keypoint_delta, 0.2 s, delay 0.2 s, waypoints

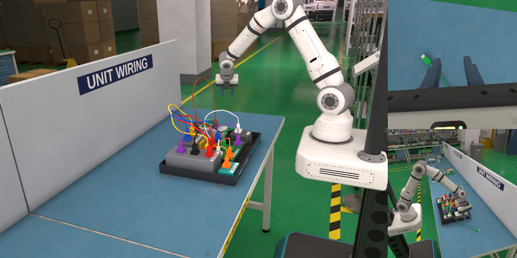R 157 464 1661, 7 86 51, 99 1 -15, 38. Base. Camera 636, -1 37 93, 100 4 0

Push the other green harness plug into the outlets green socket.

R487511469457444549466443580
